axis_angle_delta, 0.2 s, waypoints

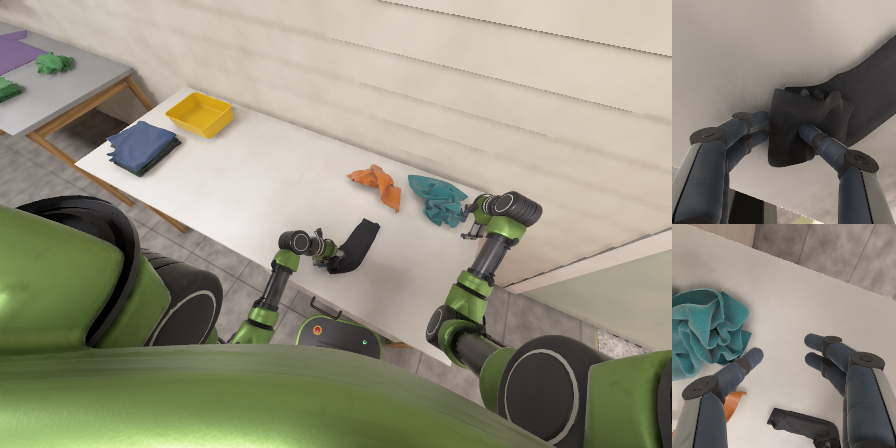R 560 -349 946, 0 0 -100, -99 -15 0, 45, tips 0 -32 145, 12 31 147, -12 31 147. L 373 103 822, 6 -13 -99, 38 -91 14, 33, tips 0 25 145, 12 -24 146, -12 -24 147. Base. Camera 96 14 1645, 47 11 -88, 22 -97 0

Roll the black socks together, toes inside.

right position: 0.0 0.0 0.0; gripper: 4.6; thumb: 0.0 0.0 0.0; index: 0.0 0.0 0.0; middle: 0.0 0.0 0.0
left position: 0.2 -0.3 0.0; rotation: 0.37 -0.01 0.93 0.6; gripper: 2.4; thumb: 0.0 -0.5 0.0; index: 0.0 0.5 0.0; middle: 0.0 0.5 0.0
base: 0.0 0.0 0.0
